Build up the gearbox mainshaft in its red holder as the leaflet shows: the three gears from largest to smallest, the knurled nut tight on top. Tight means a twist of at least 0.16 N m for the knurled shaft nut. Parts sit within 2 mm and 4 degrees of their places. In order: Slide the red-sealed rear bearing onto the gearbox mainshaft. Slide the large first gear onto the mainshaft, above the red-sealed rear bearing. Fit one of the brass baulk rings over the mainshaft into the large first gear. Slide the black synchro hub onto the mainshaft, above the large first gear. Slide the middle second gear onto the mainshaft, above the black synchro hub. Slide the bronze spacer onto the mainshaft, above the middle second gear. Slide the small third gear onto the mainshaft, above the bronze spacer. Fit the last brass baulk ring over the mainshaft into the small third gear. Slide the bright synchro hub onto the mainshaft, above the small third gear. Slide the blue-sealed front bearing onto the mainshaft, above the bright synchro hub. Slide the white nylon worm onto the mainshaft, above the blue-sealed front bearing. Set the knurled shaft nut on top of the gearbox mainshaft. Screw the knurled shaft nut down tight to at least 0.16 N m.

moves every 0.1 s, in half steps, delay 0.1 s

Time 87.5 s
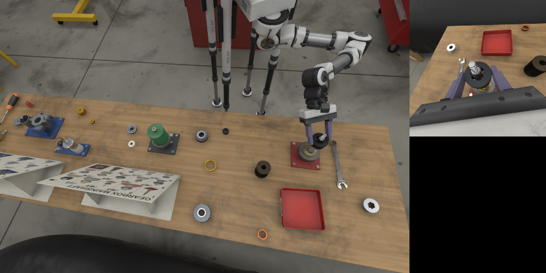C564 R589686327517564425402500478057e641674430

R500532500
R500544500
R499548501
R499546501
R500540500
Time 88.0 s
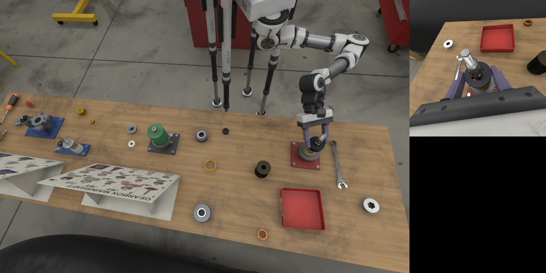C564 R589695327517564425402500478057e641679431

R501530501
R501522501
R499512501
hold
hold
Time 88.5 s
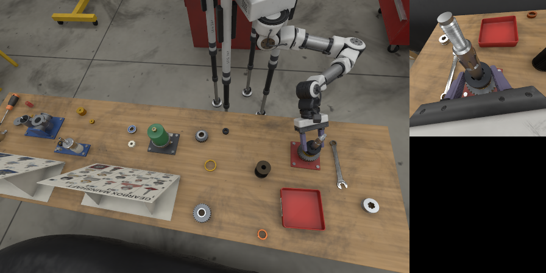C564 R589703327517564425402500478057e641684433

hold
hold
R500508500
R500518500
R500520500
R500514500
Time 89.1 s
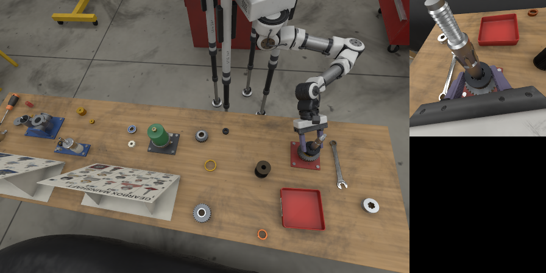C564 R589705327517564425402500478057e641685433

R499506501
R499504501
hold
hold
R500504500503500500515
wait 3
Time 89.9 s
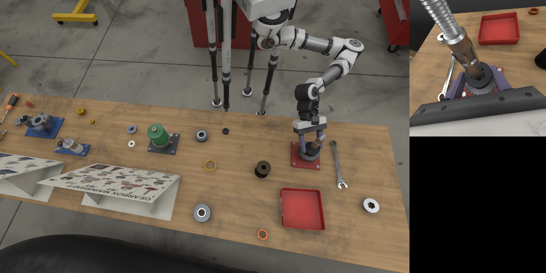C564 R589706327517564425402500478057e641686433

hold
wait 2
R500500500500500500500
hold
hold
R496488518
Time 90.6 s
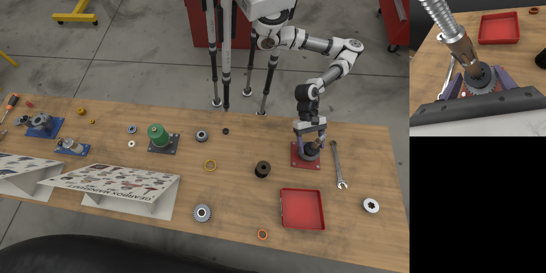C564 R589707327517564425402500478072e641687433

R490472538
R487454549
R481440549500500500518
R471422539e503446492
R460410525500502500500
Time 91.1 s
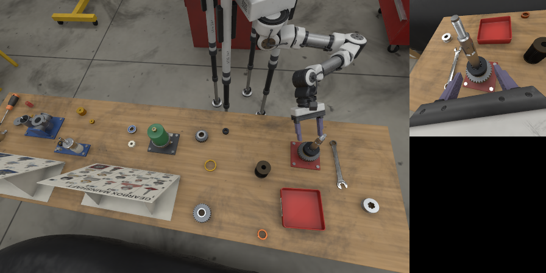C564 R585696337517564425402500478072e642682436

R449408502
R441414482500504500500
R434422467500506500500
R428430458500506500500
R421440451500506500500
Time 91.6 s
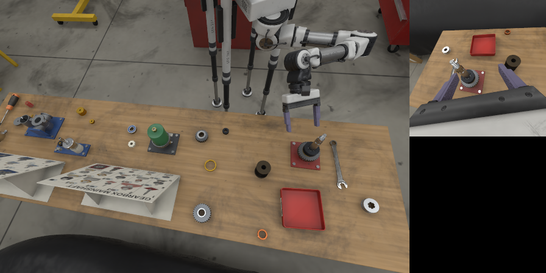C564 R570673334514564425402500482090e638664421

R419450445500508500500
R416466442500510500500
R413480439497512500500
R410496439497514500500
R410514442500516500500
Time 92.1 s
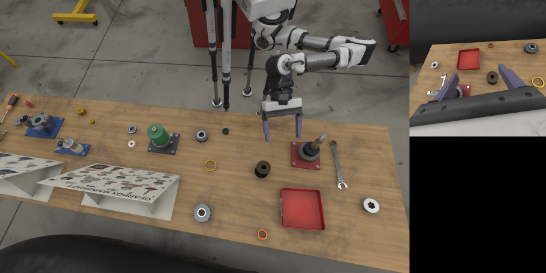C564 R547663319507564424400500490090e622652399

R412530444500516500500
R414538444497518500500
R416546445497520500500
R419552448499520501500
R420556449499520501500
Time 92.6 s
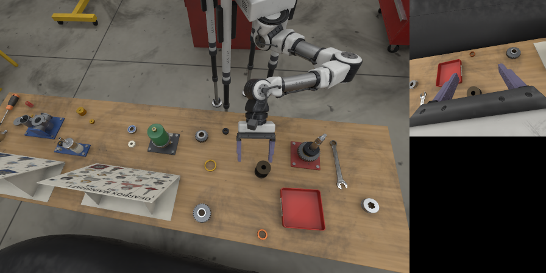C564 R523672303495564424400501507090e607654384

R421558448499522501500
R421558448500524500500
R421558448500522500500
R421560448499522501500
R424560448499522501500
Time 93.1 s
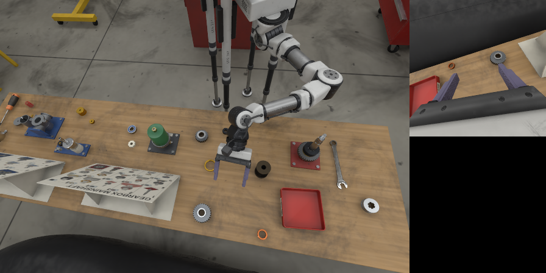C564 R502687289480565426403500526090e593663374

R427560448499522501500
R431562450499520501500
R438560454499518501500
R447556460497516500500
R459552467497512500500
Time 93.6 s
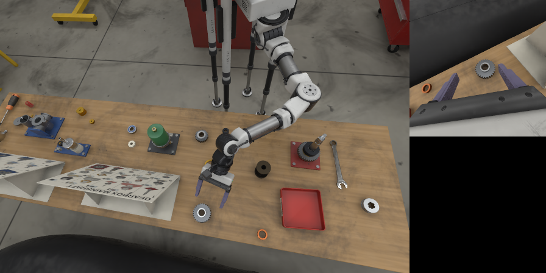C564 R483703276467565431410500543090e577673367

R471548473500510500500
R480540480500506500500
R489530486
R494520494
R500510497
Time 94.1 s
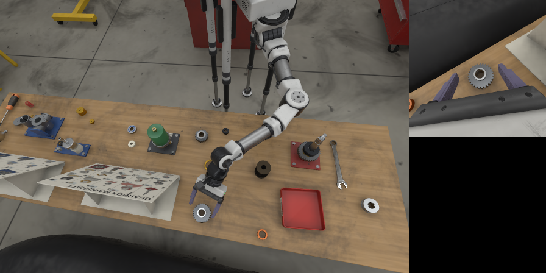C564 R476713270463564433413500548090e568679365

hold
hold
R496514493500500500497
R492526486
R490532487
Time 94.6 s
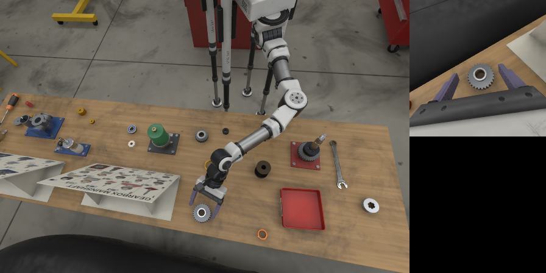C564 R476716269463564433412500548090e567680365

R494528491
R497526494499500501500
R497526497
R499526499
R500522500
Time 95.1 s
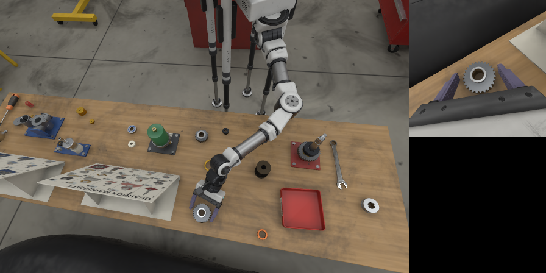C564 R474724267463564433412500548087e564684365

R500512500
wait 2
R500500500500500500460
R500500500500500500460
R500500500500500500460
hold
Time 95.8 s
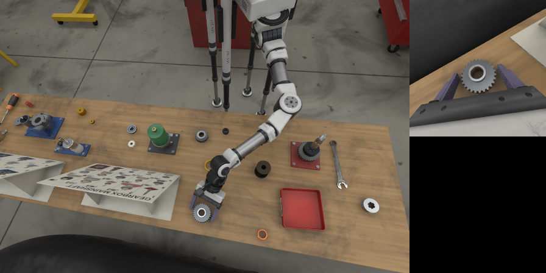C564 R474727267463564433412500548087e564686365

R500500500500500500460
R500500500500500500490
R500500500500500500490
R500500500500500500490
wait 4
R503478500
R507456504
R521432513500498500500
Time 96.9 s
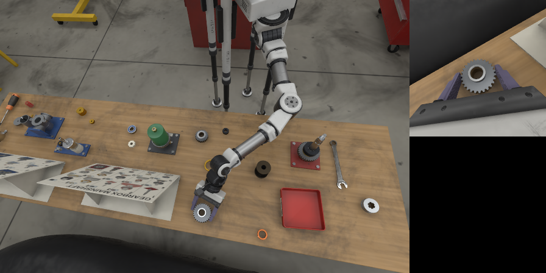C564 R475724267463564433412500548075e564685365

R539428526500496500500
R559428535500494500500e573460512
R570434543500492500500
R577436548500490500500
R579438549500488500500
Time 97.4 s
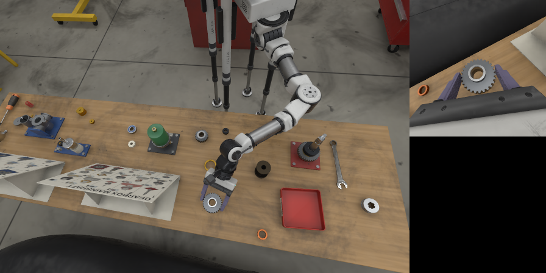C564 R488706276467564431410500544075e579676367

R580442551500486500500
R579444552500486500500
R579446555500486500500
R578448558500486500500
R578448560500484500500
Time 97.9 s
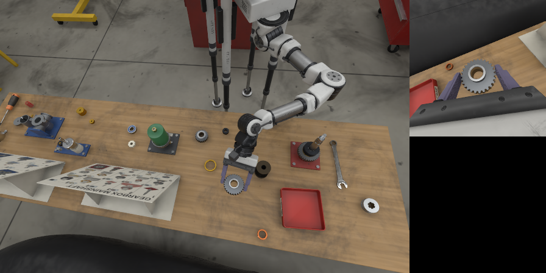C564 R510692290476564427405500532075e599668376

R577450562500482500500
R577452562500482500500
R580456562500482500500
R583458562500482500500
R584460560499482501500
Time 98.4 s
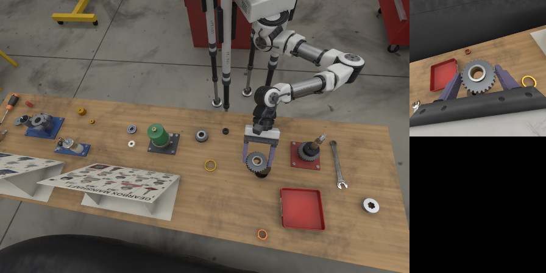C564 R531679307488564425401500516075e615661389

R588460556499484501500
R591464553500484500500
R596466549500484500500
R597468545500484500500
R598472541500484500500
